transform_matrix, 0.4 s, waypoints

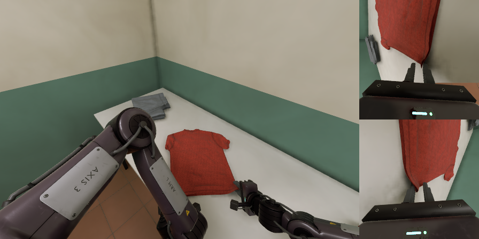R 439 -242 30, 72 13 -68, 67 12 73, 20. L 391 57 30, 71 12 -70, -69 -12 -72, 20. Base. Head 3 39. Camera 140 2 659, 77 4 -63, 5 -100 0
right matrix: -0.178 0.671 0.720 0.439 0.984 0.122 0.129 -0.242 -0.001 0.732 -0.682 0.030; gripper: 0.020
left matrix: 0.171 -0.687 0.706 0.391 -0.985 -0.119 0.123 0.057 -0.001 -0.716 -0.698 0.030; gripper: 0.020
base: 0.000 0.000 0.000
head: 0.052 0.682

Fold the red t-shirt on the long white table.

right matrix: -0.173 0.675 0.718 0.433 0.985 0.118 0.126 -0.270 0.000 0.729 -0.685 0.038
left matrix: 0.171 -0.714 0.679 0.385 -0.985 -0.126 0.116 0.086 0.003 -0.688 -0.725 0.035; gripper: 0.023
head: 0.050 0.684
